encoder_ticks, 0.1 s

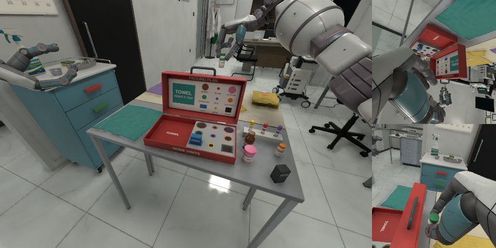R joints 130 32 -63 42 120 -91 -31, 928 -239 312, -26 38 -89, 57 81 18, 8, tips 21 37 153, 24 75 155, 9 55 79. L joints 101 73 -47 99 -36 59 -20, 779 319 336, 62 -73 28, 31 55 77, 52, tips 21 -22 153, 30 -94 155, 6 -94 154. Torso joints 276. Base. Head -6 36. Camera 266 -8 441, 80 -9 -59, -11 -99 0
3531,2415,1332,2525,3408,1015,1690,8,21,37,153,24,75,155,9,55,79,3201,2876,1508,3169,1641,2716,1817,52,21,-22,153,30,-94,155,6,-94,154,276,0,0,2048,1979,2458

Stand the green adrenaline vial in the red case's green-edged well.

3514,2504,1336,2714,3412,1082,1812,0,22,48,150,25,64,152,9,55,79,3202,2876,1508,3169,1640,2716,1818,52,22,-22,153,30,-94,155,6,-94,154,276,0,0,2048,1979,2458
